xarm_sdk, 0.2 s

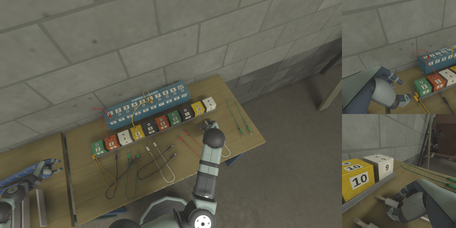R 513 -520 810, 66 11 -74, 17 -99 1, 15, tips 14 20 104, 14 58 105, 5 36 62, -8 34 55. L 505 305 1079, 8 -57 -82, -99 -14 0, 16, tips 13 -19 104, 12 -59 105, 5 -36 62, -8 -34 55. Base. Camera 121 -171 1915, 45 -12 -89, -37 -93 -6
right.set_servo_cartesian([513.3, -519.6, 810.4, 179.6, -41.9, 10.0])
right.set_gripper_position(156)
right.move_thumb(14.4, 19.9, 104.1)
right.move_index(13.6, 58.1, 105.1)
right.move_middle(5.2, 36.5, 62.2)
right.move_ring(-8.4, 33.9, 55.4)
left.set_servo_cartesian([504.6, 305.3, 1079.3, 180.0, -35.4, -82.1])
left.set_gripper_position(167)
left.move_thumb(12.6, -19.5, 104.5)
left.move_index(12.4, -59.4, 105.4)
left.move_middle(5.3, -36.5, 62.1)
left.move_ring(-8.3, -34.0, 55.3)
base.move(0.0, 0.0, 0.0)

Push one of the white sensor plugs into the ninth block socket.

right.set_servo_cartesian([514.1, -517.8, 806.2, 180.6, -41.4, 9.5])
right.set_gripper_position(124)
right.move_thumb(12.4, 23.9, 104.2)
right.move_index(12.6, 55.0, 105.1)
right.move_middle(5.1, 36.5, 62.3)
right.move_ring(-8.4, 33.9, 55.5)
left.set_servo_cartesian([505.9, 304.4, 1079.2, 179.9, -35.3, -82.0])
left.set_gripper_position(163)
left.move_thumb(12.4, -19.3, 104.5)
left.move_index(12.3, -59.0, 105.3)
left.move_middle(5.3, -36.8, 62.0)
left.move_ring(-8.3, -34.0, 55.4)
base.move(0.1, 0.0, 0.0)
